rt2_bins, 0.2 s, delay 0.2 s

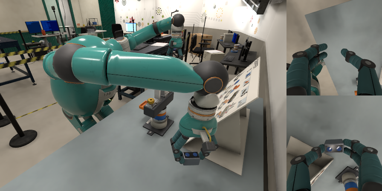R 654 -306 83, 1 -1 -100, -90 -44 0, 40, tips 0 -29 145, 12 28 147, -12 28 146. L 436 299 163, 1 0 -100, 89 -46 1, 32, tips 0 25 146, 12 -24 146, -12 -25 146. Base. Camera 651 -602 433, -38 78 -50, 90 43 -2

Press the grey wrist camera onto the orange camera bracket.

0 118 133 170 128 128 128 204 128 128 128 128 128 128 128 128 128 128 128 128 128 128 128 188 128 128 128 128 128 128 128 128 128 128 128 128
